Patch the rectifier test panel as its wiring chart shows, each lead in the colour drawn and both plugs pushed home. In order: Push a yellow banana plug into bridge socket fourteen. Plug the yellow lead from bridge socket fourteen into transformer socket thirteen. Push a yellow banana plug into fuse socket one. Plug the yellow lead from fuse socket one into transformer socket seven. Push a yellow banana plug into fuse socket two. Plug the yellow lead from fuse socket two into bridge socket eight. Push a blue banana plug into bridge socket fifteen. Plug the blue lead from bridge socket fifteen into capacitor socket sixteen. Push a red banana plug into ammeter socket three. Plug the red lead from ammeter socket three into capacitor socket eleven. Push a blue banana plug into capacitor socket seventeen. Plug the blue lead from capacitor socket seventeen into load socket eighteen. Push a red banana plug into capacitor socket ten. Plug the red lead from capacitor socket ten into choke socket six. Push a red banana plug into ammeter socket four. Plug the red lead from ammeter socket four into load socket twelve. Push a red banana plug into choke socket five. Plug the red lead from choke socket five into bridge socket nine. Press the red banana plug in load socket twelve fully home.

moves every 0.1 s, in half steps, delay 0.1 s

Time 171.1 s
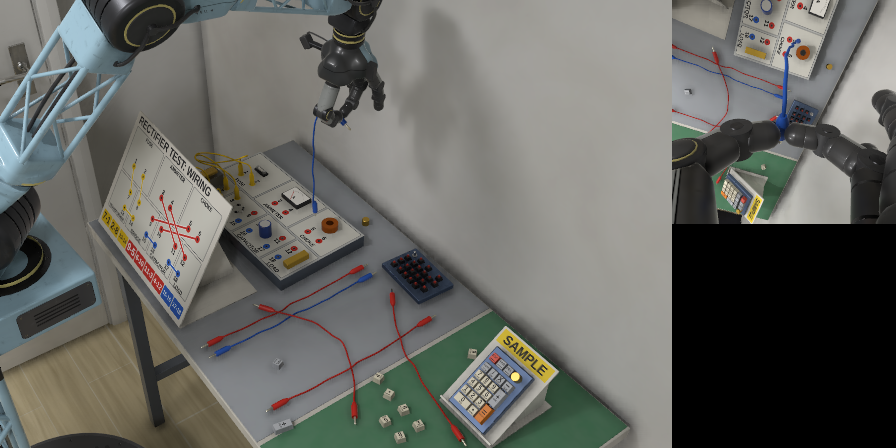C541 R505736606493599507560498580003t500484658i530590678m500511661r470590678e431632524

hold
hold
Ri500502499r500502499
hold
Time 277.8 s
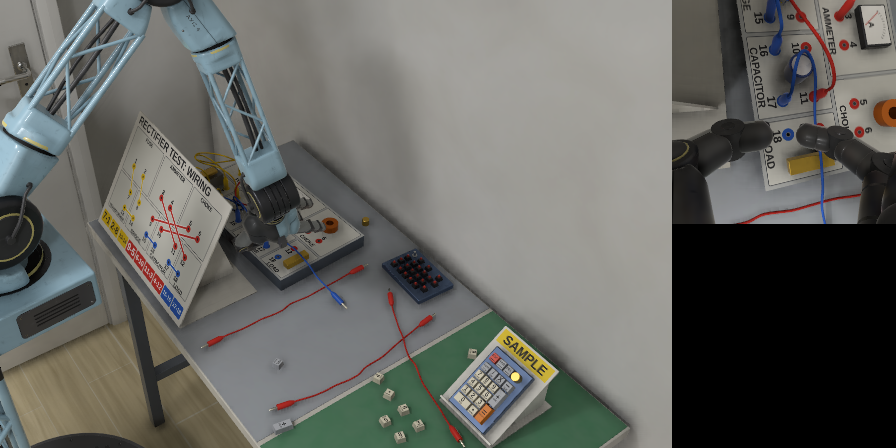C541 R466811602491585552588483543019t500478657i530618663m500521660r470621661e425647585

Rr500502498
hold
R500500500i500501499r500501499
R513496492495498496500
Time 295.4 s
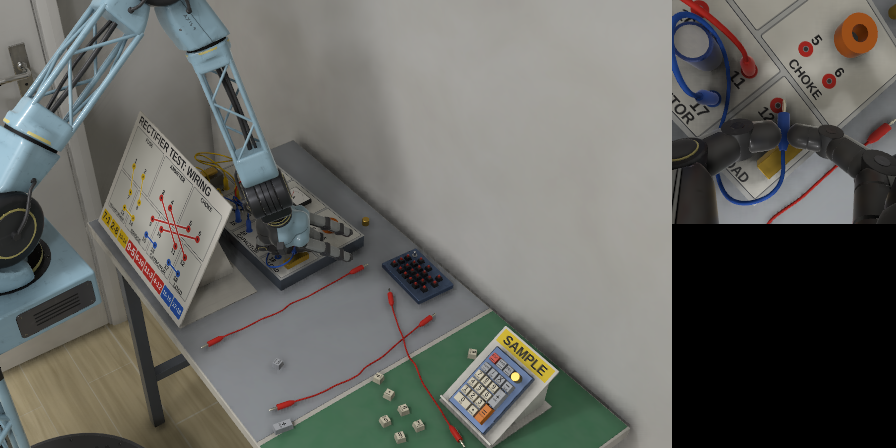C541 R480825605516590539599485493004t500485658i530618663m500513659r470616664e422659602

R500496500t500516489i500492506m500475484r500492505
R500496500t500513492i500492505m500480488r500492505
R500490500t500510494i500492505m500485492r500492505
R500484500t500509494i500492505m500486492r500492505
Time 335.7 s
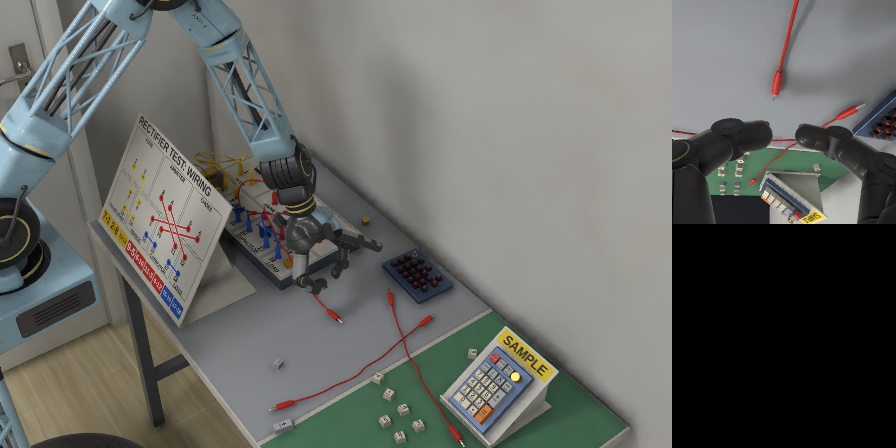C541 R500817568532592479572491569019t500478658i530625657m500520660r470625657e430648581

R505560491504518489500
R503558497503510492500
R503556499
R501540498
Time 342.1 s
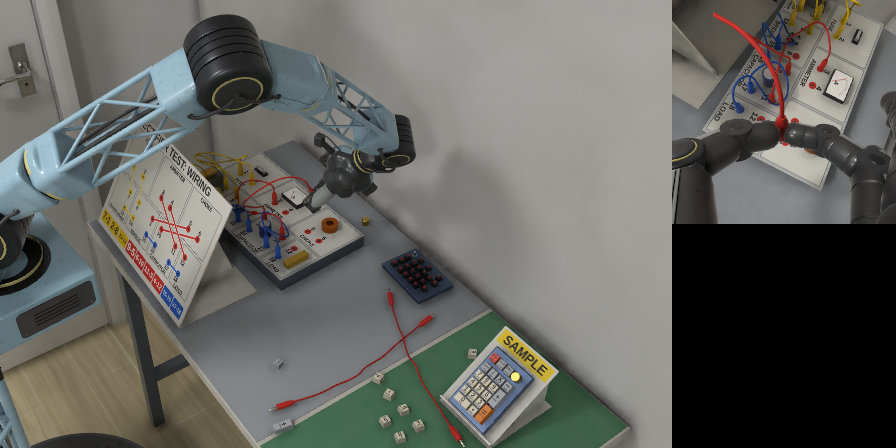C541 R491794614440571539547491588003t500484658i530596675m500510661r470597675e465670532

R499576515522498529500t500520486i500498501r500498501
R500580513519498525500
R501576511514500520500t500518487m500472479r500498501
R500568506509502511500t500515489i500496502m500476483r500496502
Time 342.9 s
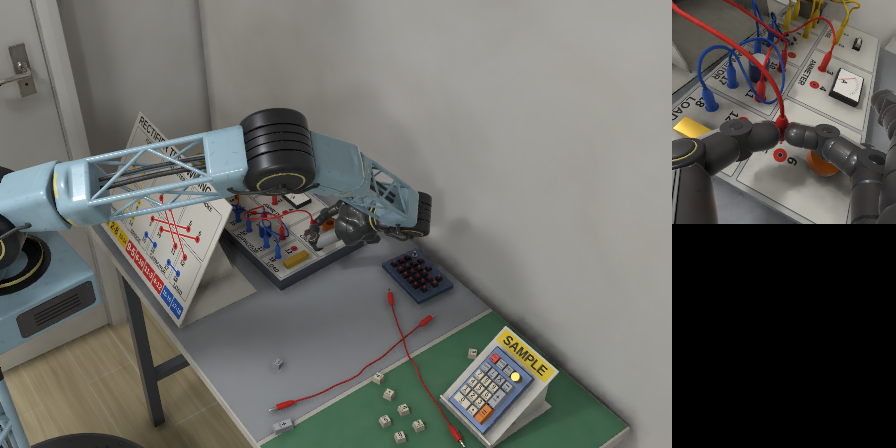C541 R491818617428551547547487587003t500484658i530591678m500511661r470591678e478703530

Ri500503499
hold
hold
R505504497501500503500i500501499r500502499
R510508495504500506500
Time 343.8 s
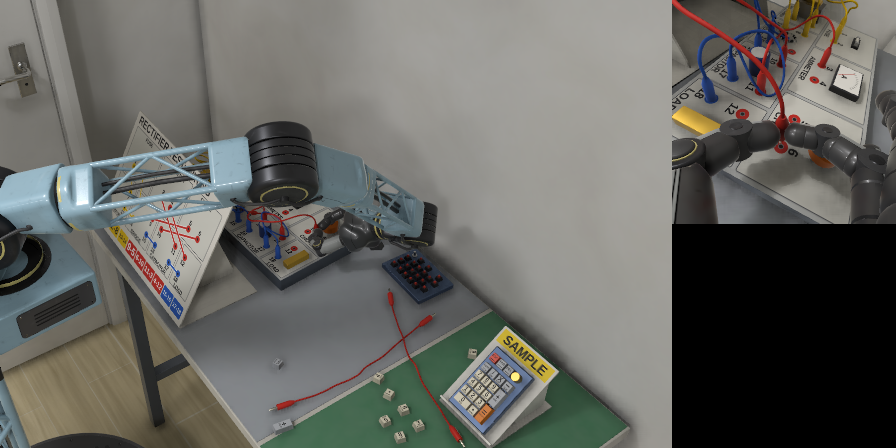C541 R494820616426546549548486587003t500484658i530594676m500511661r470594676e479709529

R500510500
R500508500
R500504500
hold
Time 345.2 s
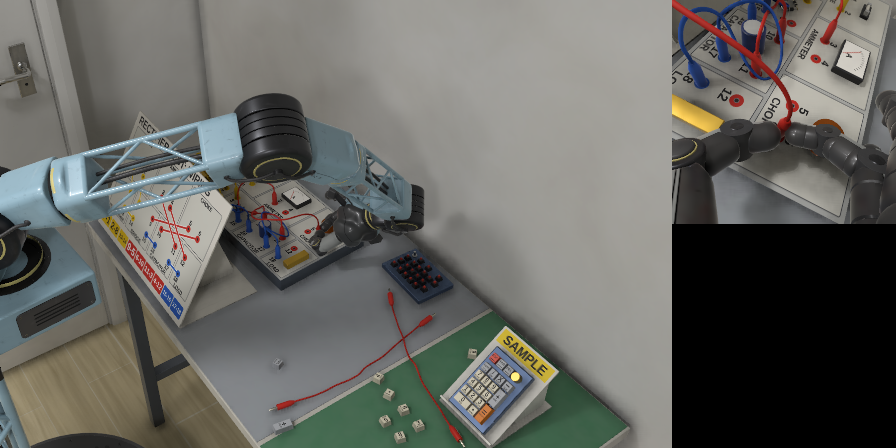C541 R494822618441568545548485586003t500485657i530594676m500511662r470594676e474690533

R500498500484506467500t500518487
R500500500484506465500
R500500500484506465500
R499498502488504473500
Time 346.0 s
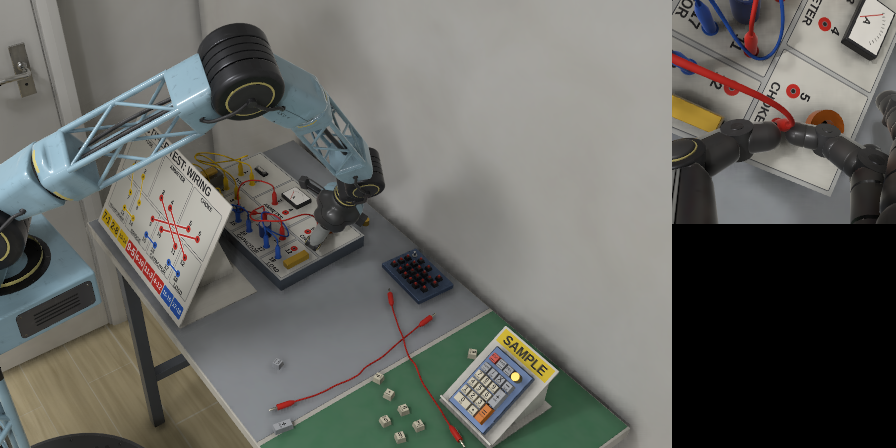C541 R494822617469588535548482586003t500485657i530594676m500511663r470594676e465672541

hold
Rt500499500m500502500
Rt500498500
Rt500495500i500502499m500505500r500502499
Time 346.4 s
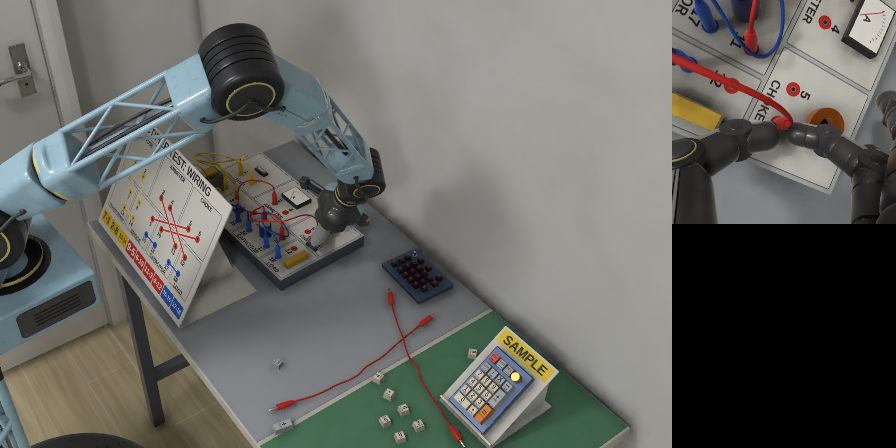C541 R495823617469588535548482586005t500484657i530594676m500513663r470594676e465672541

Rt500495500i500515492m500505498r500515492
Rt500497500i500520489r500517491
Rt500500501i500517490m500501498r500516490
Rt500505501i500518487m500494499r500519486
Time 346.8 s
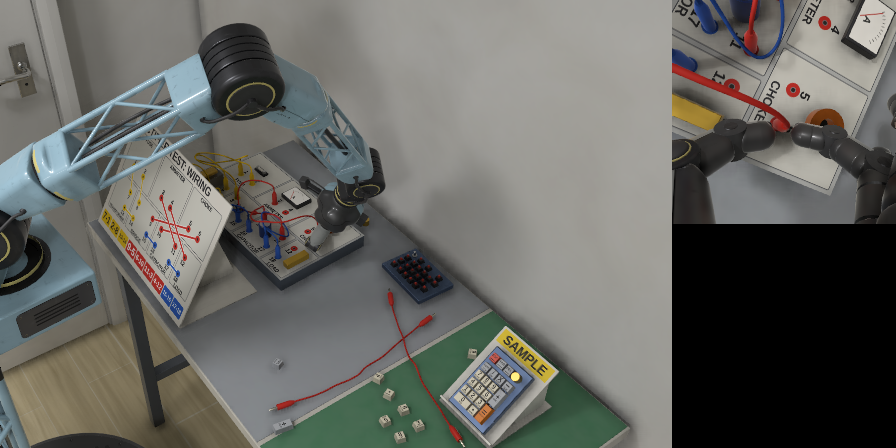C541 R494823617469588535548482586014t500480657i530610668m500517661r470609669e465672541

Rt500506500r500514489
hold
Rt500504500m500495500
Rt500502498m500494496r500500501
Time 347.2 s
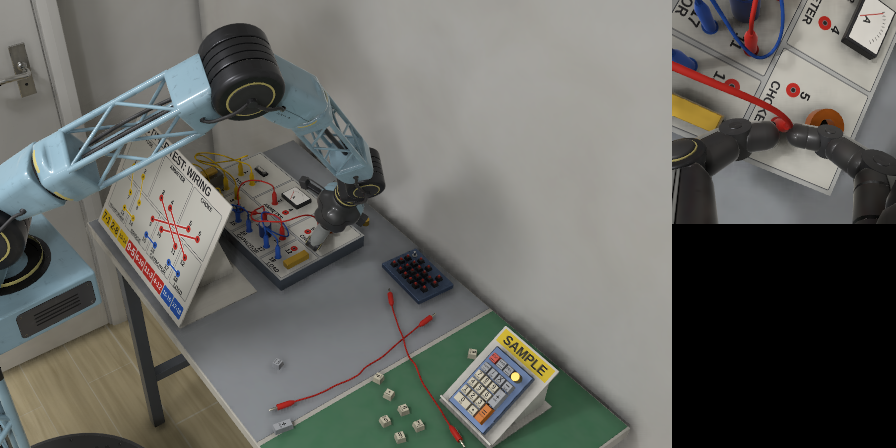C541 R494823617469588535548482586005t500484658i530624658m500513661r470624657e465672541

Rt500509494i500494505m500483489r500495504
Rt500516488i500493506m500474480r500493506
Rt500518487i500492506m500472478r500492506
R500502500t500517489i500492506m500474482r500492506
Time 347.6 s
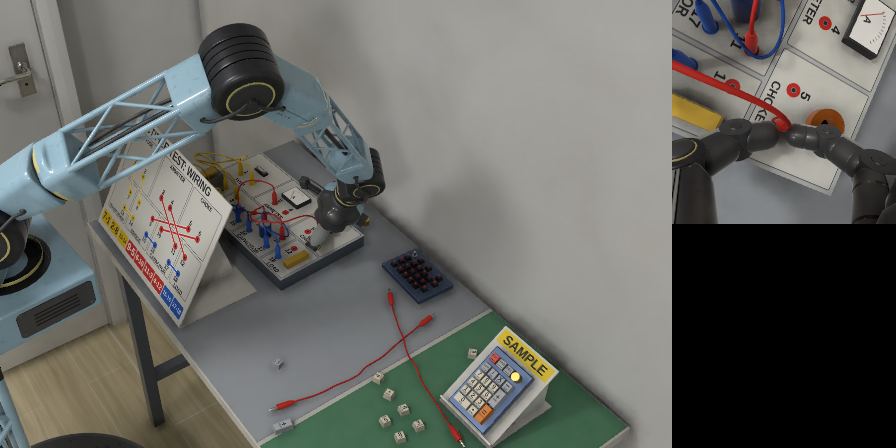C541 R494823617468588535548482586004t500484658i530619662m500511660r470619661e465672541

R500508500t500514492i500492506m500479487r500492506
R500512500t500514491i500492505m500478486r500492505
R499516502t500516490i500492505m500475483r500492505
R499518502t500518489i500492505m500473481r500492505
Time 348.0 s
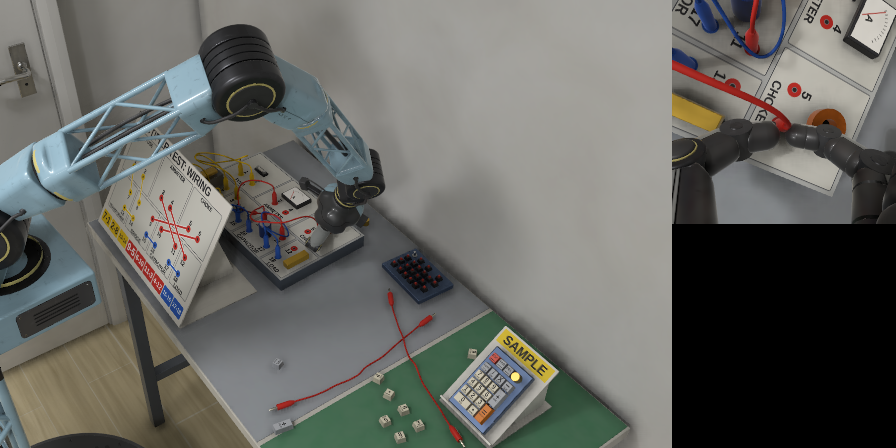C541 R494823617468588535548482586004t500484658i530609669m500511660r470609668e465673541

R500520500t500519487i500492505m500470478r500492505
R498522499i500492504r500492504
R498520499r500493504
R497522501i500496502r500494503
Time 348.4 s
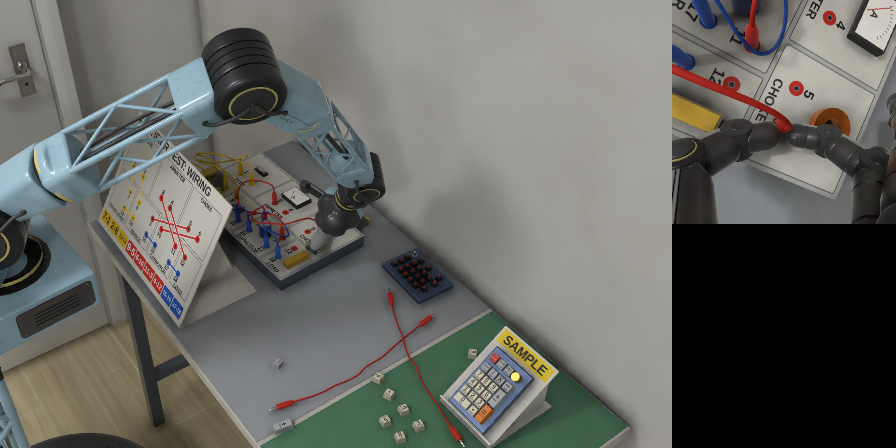C541 R494825617468588536548482586004t500485657i530599675m500512660r470599674e466674541

Ri500496501
hold
hold
hold
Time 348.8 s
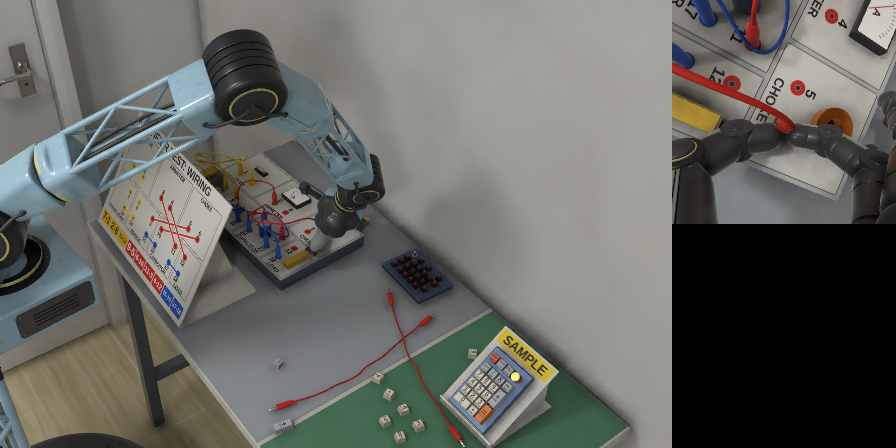C541 R494826617469588536548482586003t500485656i530594676m500512661r470595676e466675541

Rt500513493m500475484
R499510502t500505498m500491496
R497508501t500499500m500499500
R497506501m500500501
R497502503m500501500
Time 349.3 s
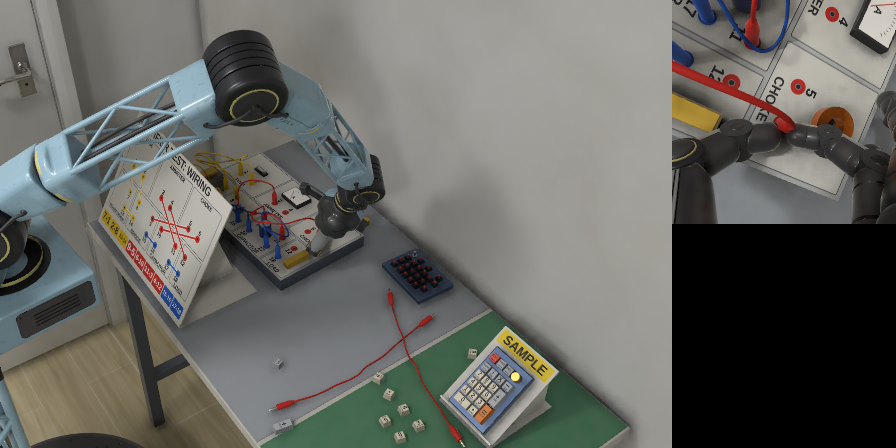C541 R495827617469588536548482586004t500484656i530594676m500512661r470595676e466675541

R498496499
R505488491t500498500i500504498m500503500r500504498
R515478480t500494500i500507497m500507499r500507497
R523462474t500493501i500518491m500508499r500517491
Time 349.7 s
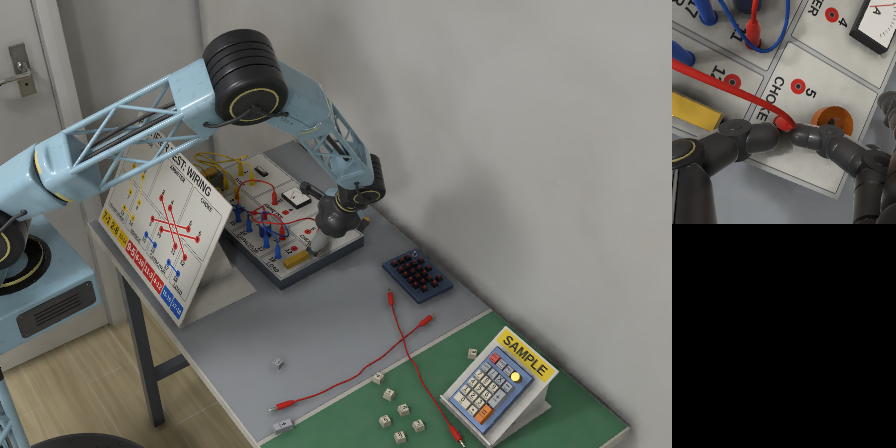C541 R496824615469588535548482586010t500482656i530597674m500516661r470598675e466673540

R523452474t500495501i500517490m500505499r500516490
R521438475t500498501i500519488r500514491
R518432477i500513491r500511491
R513452485t500500501i500509493r500510492
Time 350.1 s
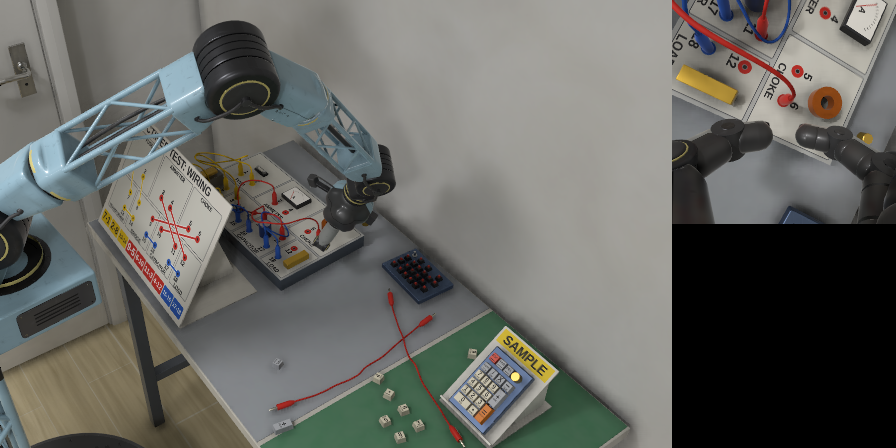C541 R501811610469588536548482586019t500478657i530621660m500520660r470618662e462666536

R504480495r500507494
Ri500502498r500505496
hold
R500500500i500501499
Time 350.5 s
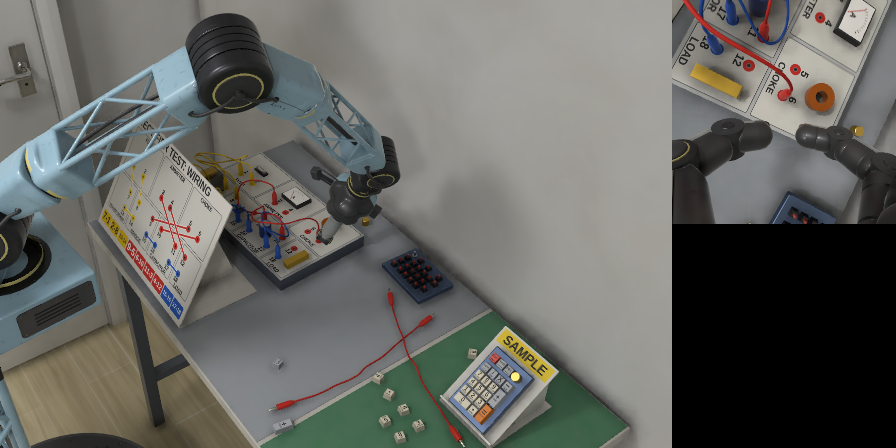C541 R501810609469588536548482586019t500478658i530623658m500520660r470625657e461665535

R506498494501508498500
R520494479499522497500i500501499
R529488465501534498500
R534488461501540496500
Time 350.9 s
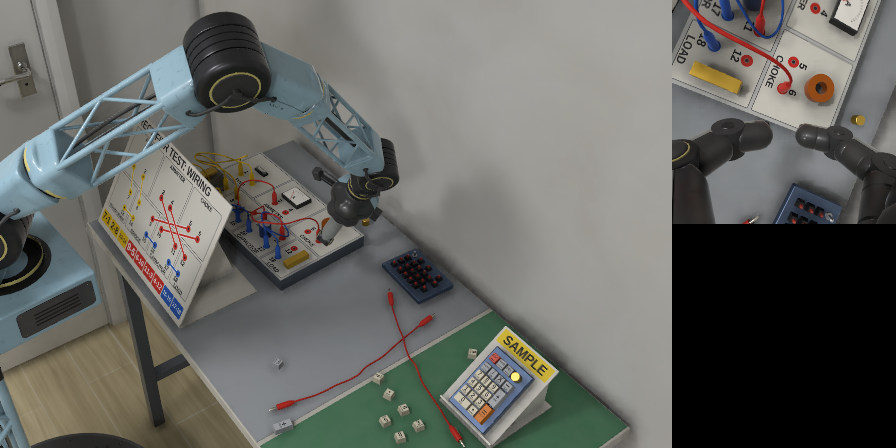C541 R504809606474589539558482579019t500478658i530624657m500521660r470625657e460662532

R532490462503540497500
R532492462504540499500
R534494463506538500500
R534496461506538500500
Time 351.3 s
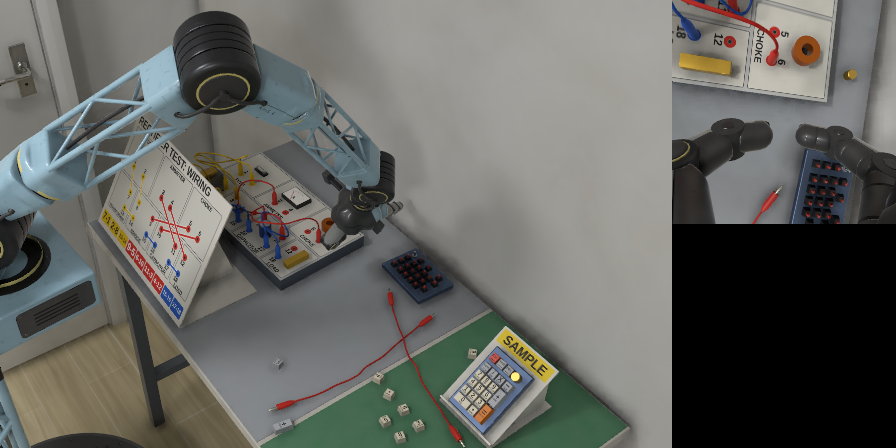C541 R511807599487588547577480560019t500478658i530625657m500521660r470625657e458659524

R534498463508538501500
R534500461510538501500
R537506458512538502500
R538510456512538502500
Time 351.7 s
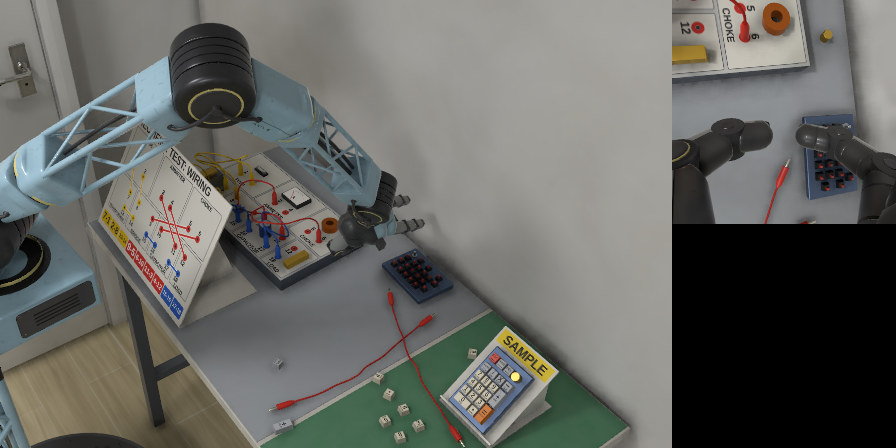C541 R519807591500584554591478536019t500478658i530625657m500521660r470625657e458660513

R538514456514538503500
R540516456515536505500
R537524458517536506500
R535532465518534504500
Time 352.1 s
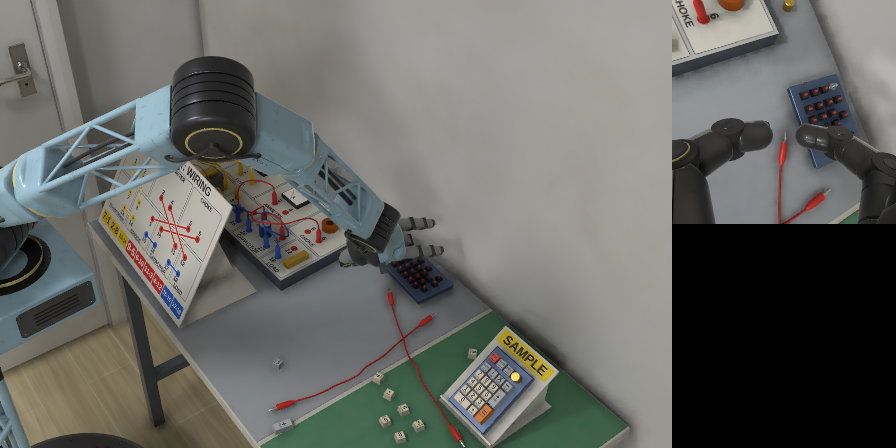C541 R527811583511579560597479510019t500478658i530625657m500521660r470625657e460666499

R527542469518534504500
R524548472517532506500
R518554479515526505500
R511554485512518502500
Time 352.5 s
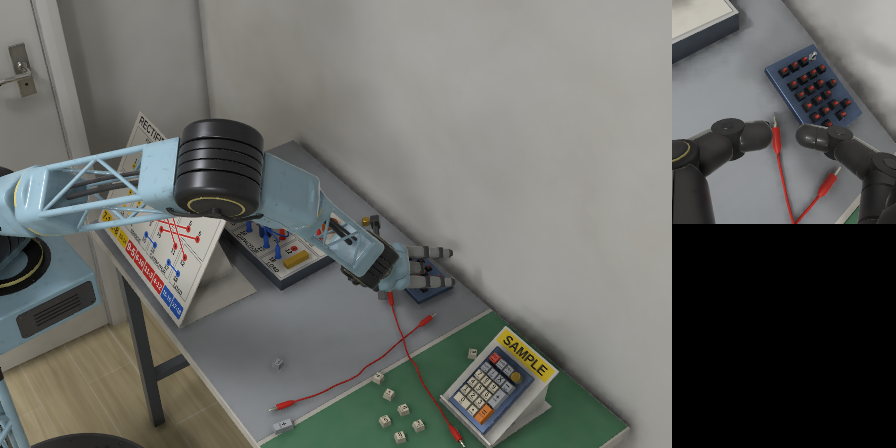C541 R532820577522573565598483487019t500478658i530625657m500521660r470625657e462681482

R507556492508512501500
R504554495
R500544500
hold
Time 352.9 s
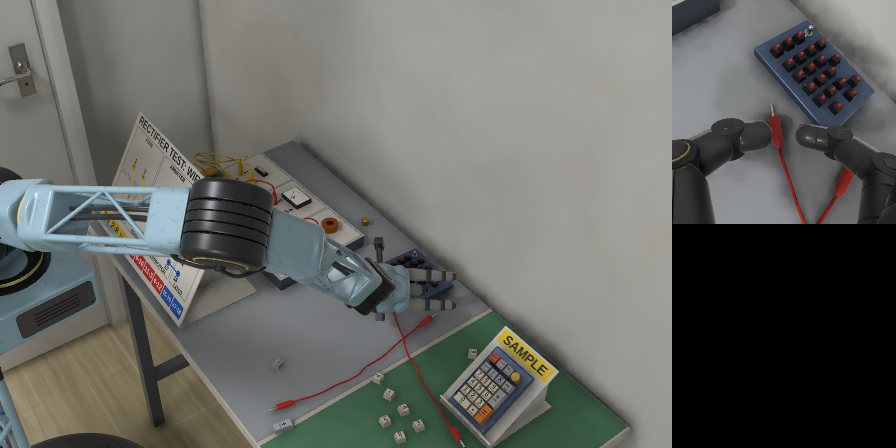C541 R533830576524571566597484481019t500478658i530625657m500521660r470625657e465695474

R498506499
hold
hold
R501510504500494500500
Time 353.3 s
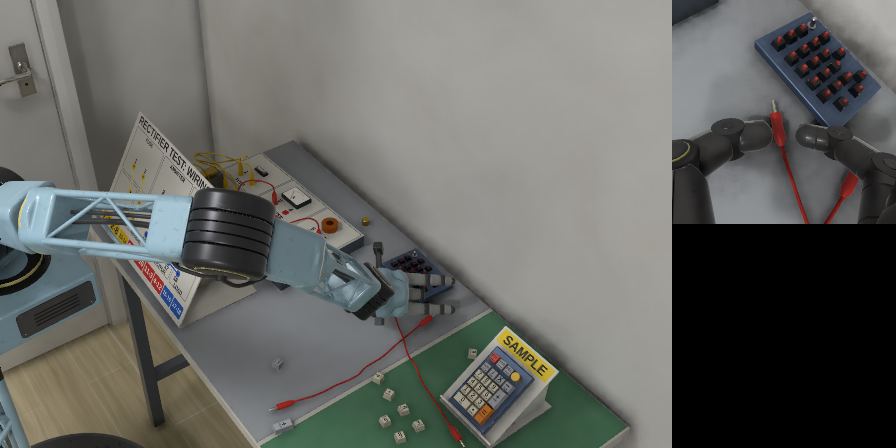C541 R533831576525571566597484481019t500478658i530625657m500521660r470625657e465696473

R502520507500488500500e516504533
R502526507500488500500
R501522503
R500512500
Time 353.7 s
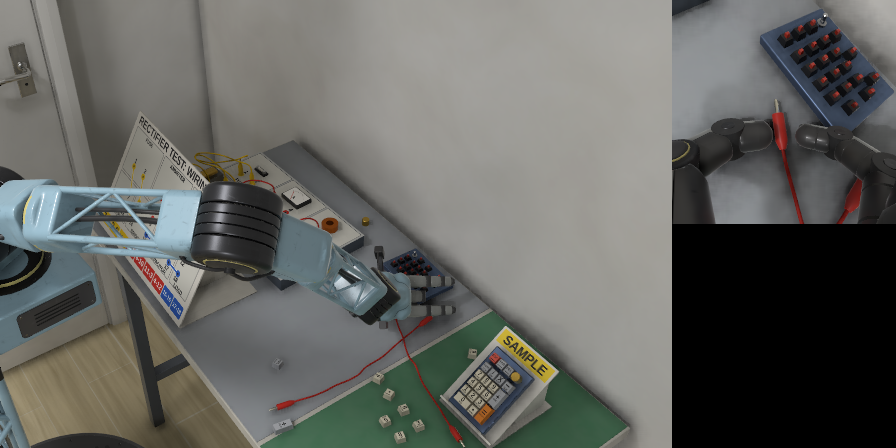C541 R533836577520571568598484487019t500478658i530625657m500521660r470625657e467698478

hold
hold
Rt500501501m500498500
Rt500504501m500495500
hold
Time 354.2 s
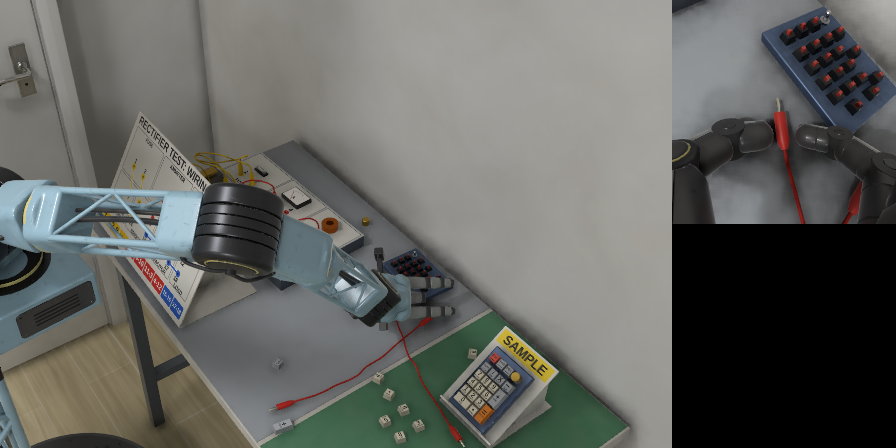C541 R533836577520571568598484487017t500479657i530625657m500520660r470625657e467698478

Rt500504500m500495500
Rt500503500m500495500
R500504500t500503500m500495500
Rt500503500m500495500
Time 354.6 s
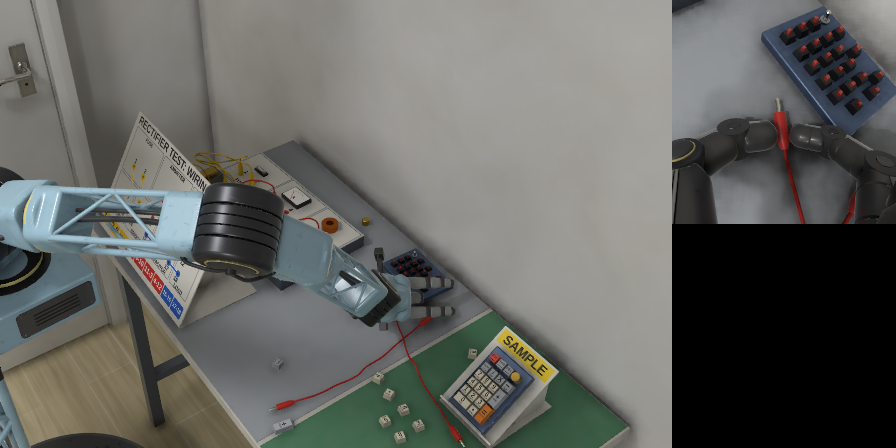C541 R533836577520571568598484487007t500483657i530625657m500513660r470625657e467698478

Rt500503501m500495500
Rt500502499i500499501m500495497
Rt500509495i500494505m500484489r500496503
Rt500515489i500493506m500474480r500493506
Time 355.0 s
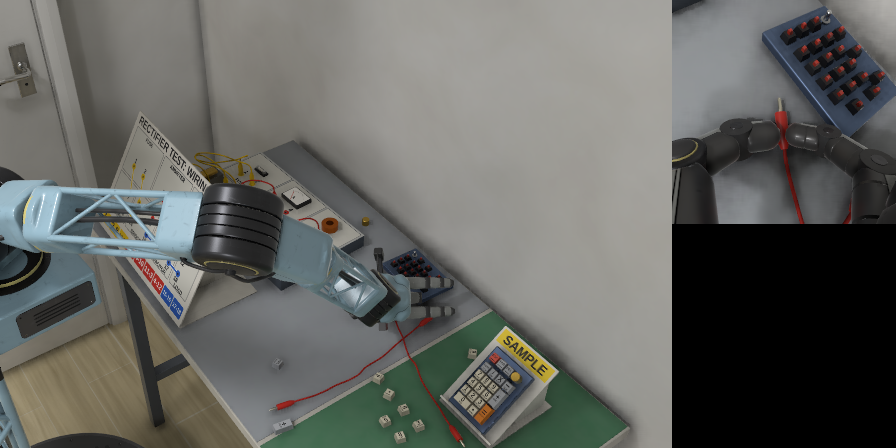C541 R533836577520571568598484487004t500484658i530624657m500511661r470625657e467698478

Rt500517488i500492506m500471478r500493506
Rt500519488i500492506m500469477r500492506
R503502499i500492506r500492506
R503500499i500492505r500492506
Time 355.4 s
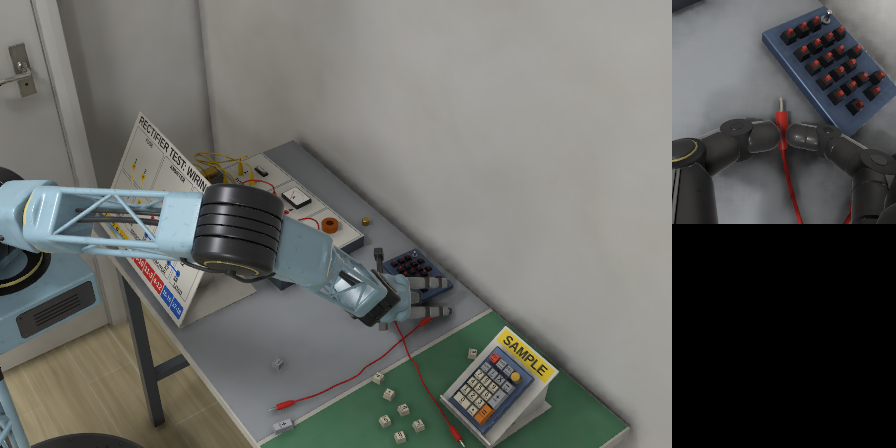C541 R533836577520571568598484487003t500485658i530614665m500511661r470616665e467698478

Rt500519487i500492505r500492505
R500498500i500492505r500492505
R500492500i500492505m500470477r500493505
R497484501i500492505r500492505
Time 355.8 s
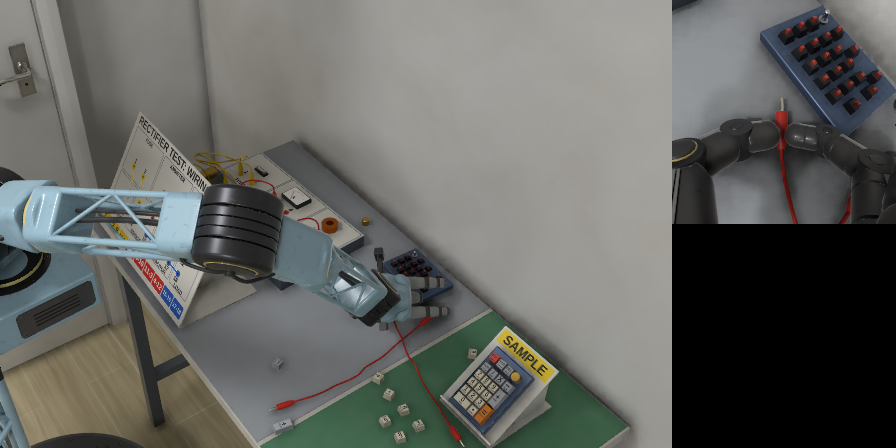C541 R533835577521571567598483487003t500484659i530605672m500511661r470611668e467697478

R497470501
R500464500t500517488i500495502m500474481r500497502
R500472500t500514491i500496502m500479486r500493503
Rt500510493i500496502m500484490r500494503
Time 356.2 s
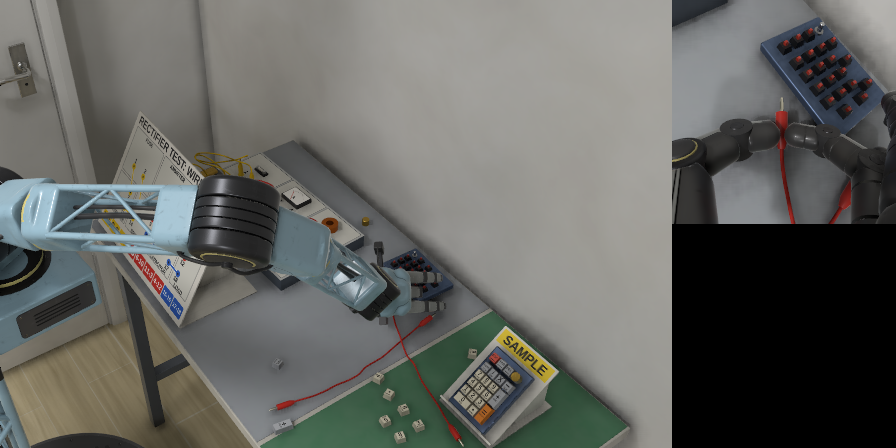C541 R533830577521571568598484487003t500484659i530597676m500511661r470604672e465692478

Rt500510494i500497501m500485491r500497502
Ri500499500r500497501
Rr500499500
R492480493496500501500i500500499r500501499e492472506
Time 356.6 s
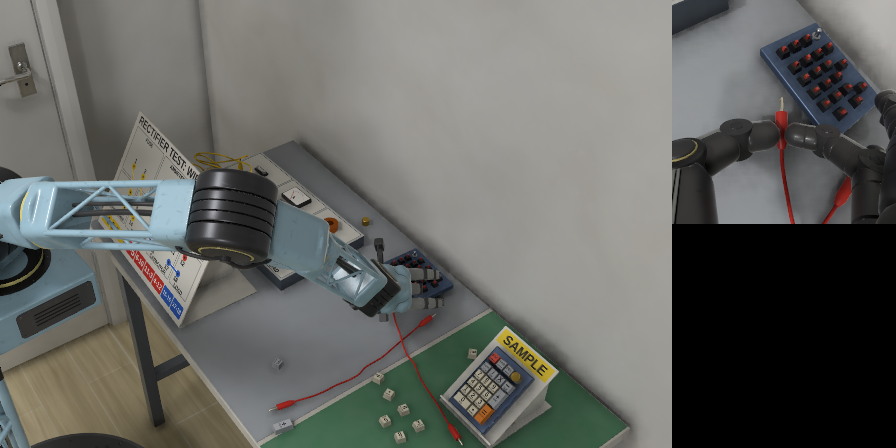C541 R533829577521571568598484487003t500484659i530594677m500511661r470597676e465692479

R475446479489498503500r500499500e473424512
R465414471482498504500t500511493i500501500m500484490e458384526
R470404471480498504500t500513491m500481487e451374545
R485406476478496503500t500515490i500501500m500478485r500498501e452378560
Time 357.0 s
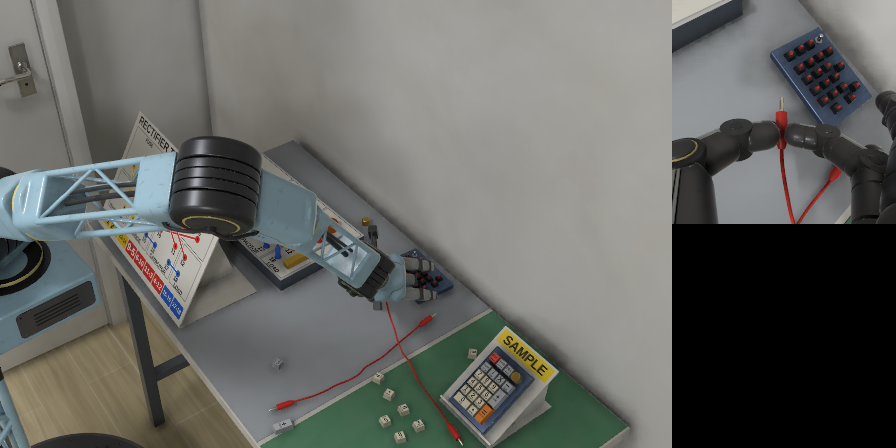C541 R528815572519577561598484489003t500484659i530595676m500511661r470596676e458673482

R494410475478496503500t500516489m500475483
R497412472478494503500t500519487m500472479r500499500
R499414470477494505500t500520486m500471478
R503414467477494505500
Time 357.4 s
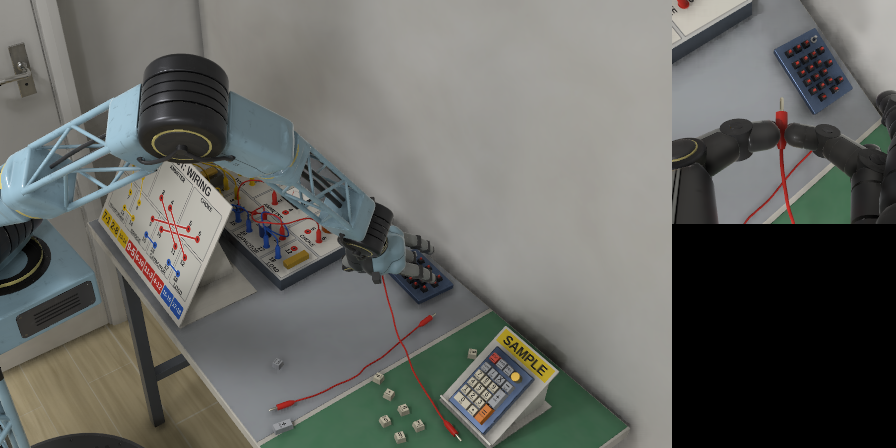C541 R527798566516586549599485495003t500484659i530595677m500511661r470594676e448652497

R505414466477496505500
R506418462477496505500
R506422462475494504500
R508424463475494504500
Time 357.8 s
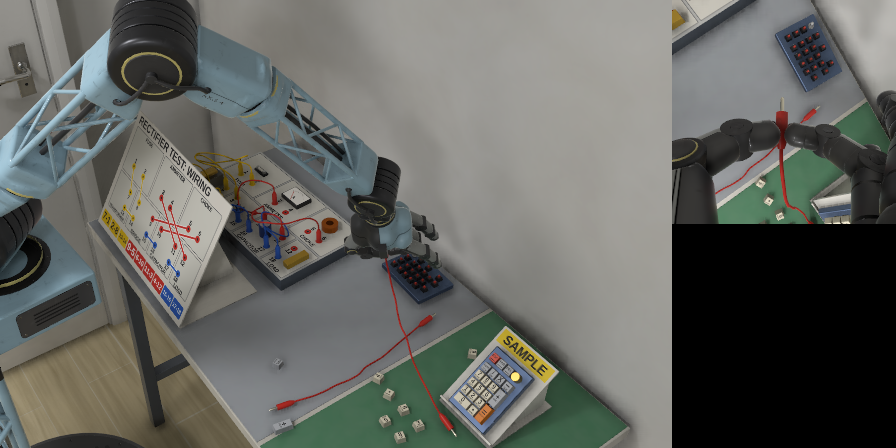C541 R528782559512592537599487500003t500484659i530595677m500511661r470594676e438639510

R508426463477494505500
R508432465477496505500
R510438465477496505500
R510440472477494505500
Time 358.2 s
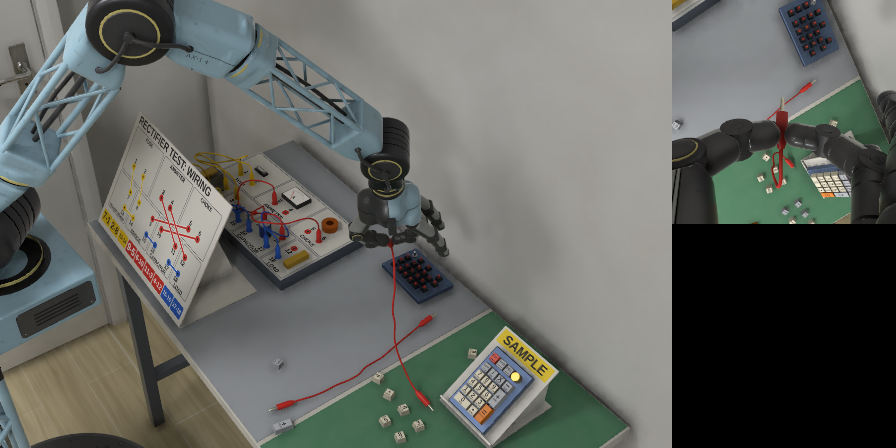C541 R529769551509597523599490504003t500484659i530595676m500511661r470594676e431632519

R509444473477494505500
R510448478475494504500
R508454482475496504500
R508456488477494505500
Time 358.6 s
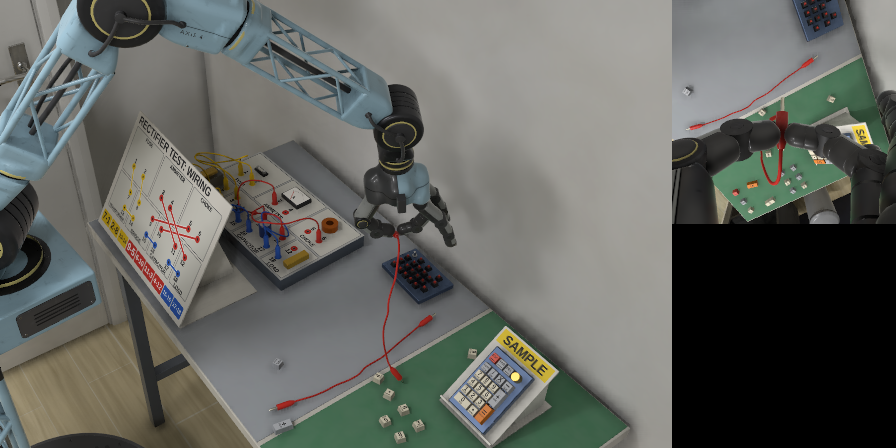C541 R531758546505600508599494509003t500484659i530595676m500511661r470594676e428630526

R506462494477494505500
R505464504482494504500
R497462516486496504500
R490456524493496502500m500472479
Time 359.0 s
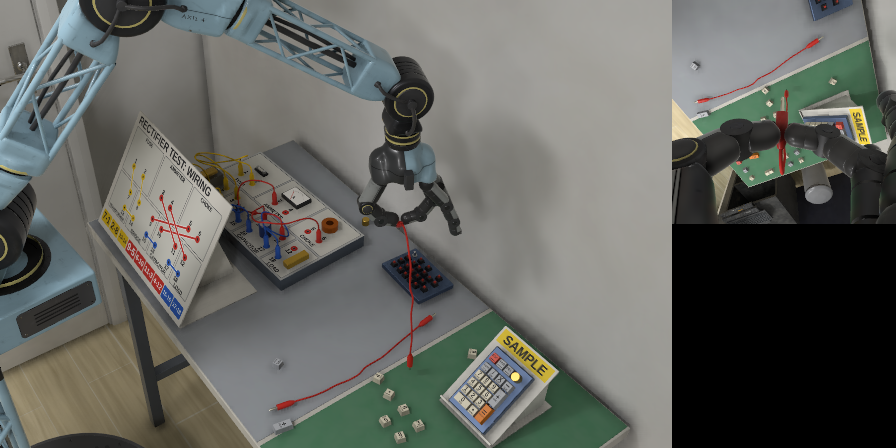C541 R531750546503600497599498513003t500484659i530595676m500511661r470594676e427629531

R480450533498494499500t500516488i500497501m500476484r500497501
R473448542498494499500t500513490i500494502m500481488r500493503
R463452553498494499500t500510493i500495502m500486492r500495502
R456462563497494501500i500499500r500500501
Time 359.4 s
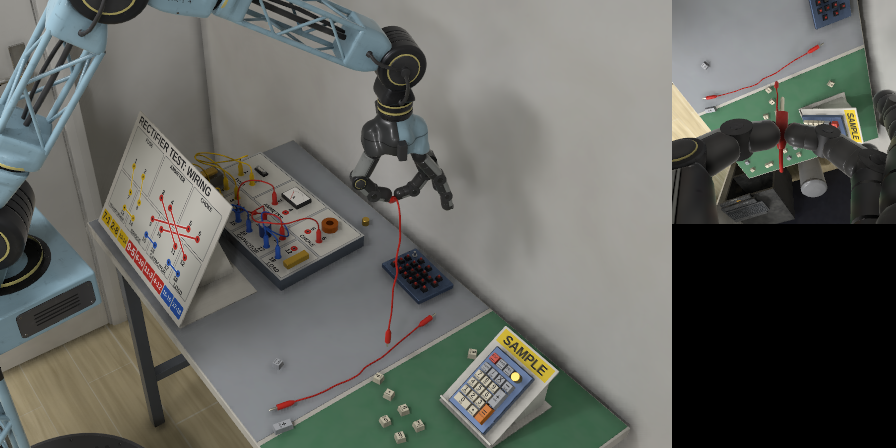C541 R526741554503600495598498517003t500484659i530590678m500511661r470590678e420625534

R447474569497494501500i500503499r500503499
R440482573e461480514
R435492575500494500500e462482513
R436500571500494500500t500511492i500502499m500485491r500502499
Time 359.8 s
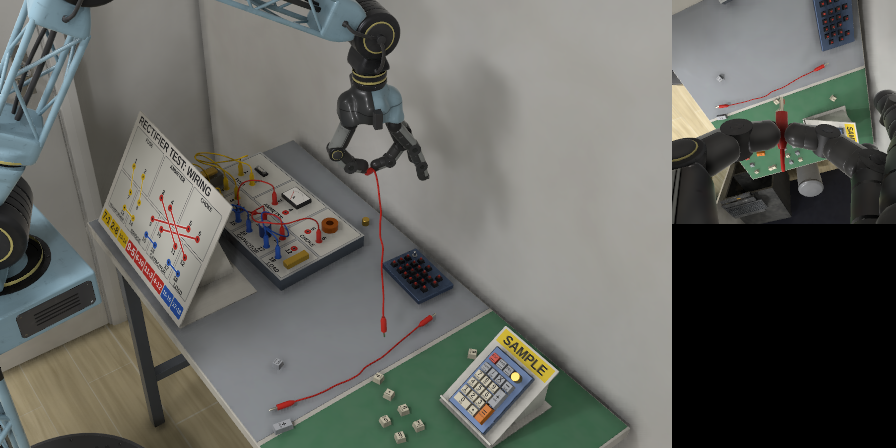C541 R515737568504600494598498521003t500484659i530593677m500511661r470592677e412621537

R442514565t500510493m500486492
R451524557499496502500
R459530547499496502500
R466528537
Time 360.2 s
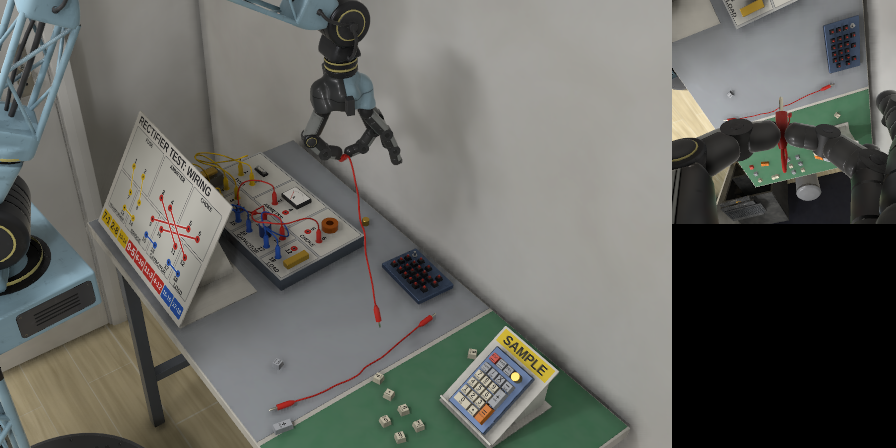C541 R504741580503600493597498524003t500484658i530594676m500511661r470594677e408620540

R473528529500498500500
R484524518
R493514508
R499504502
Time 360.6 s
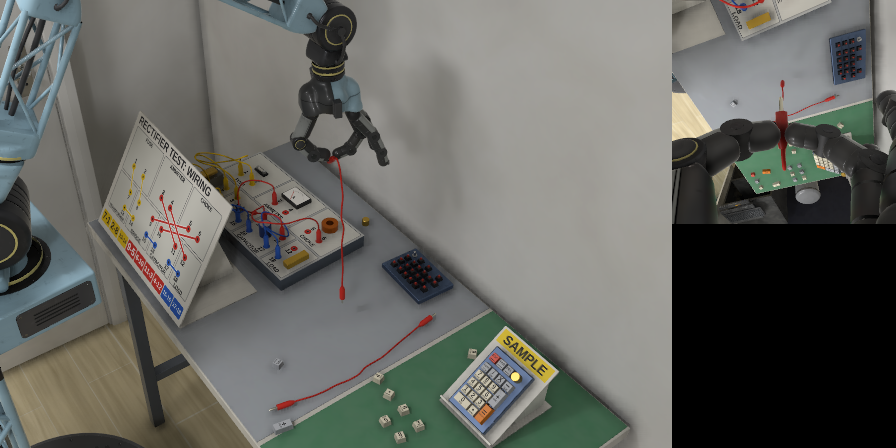C541 R500745584504600493597498525003t500484658i530594676m500511661r470594677e408620542

hold
hold
hold
hold
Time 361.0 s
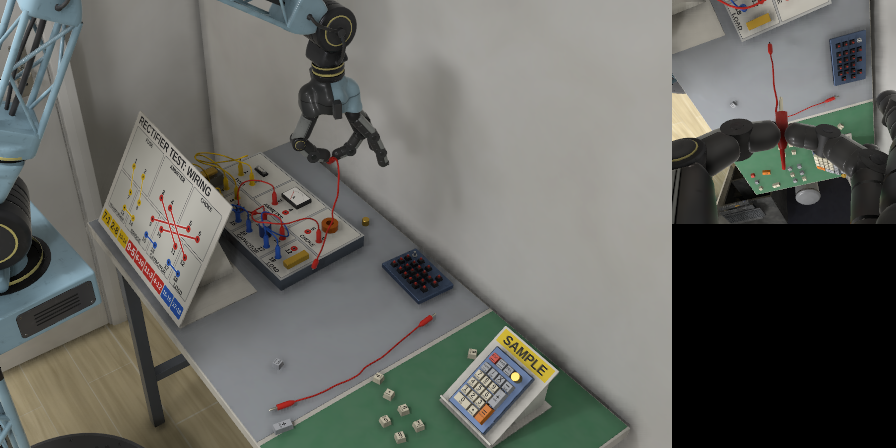C541 R500745584504600493597498525003t500484658i530594676m500511661r470594677e408620542

hold
hold
hold
hold
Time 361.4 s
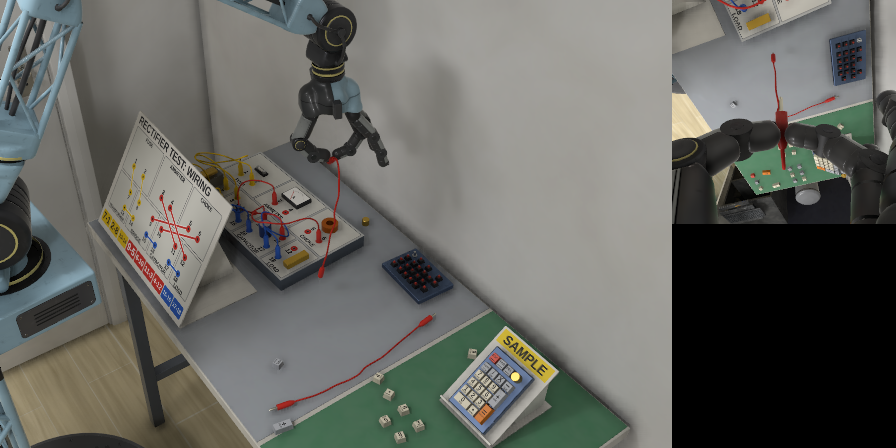C541 R500745584504600493597498525003t500484658i530594676m500511661r470594677e408620542

hold
hold
hold
hold
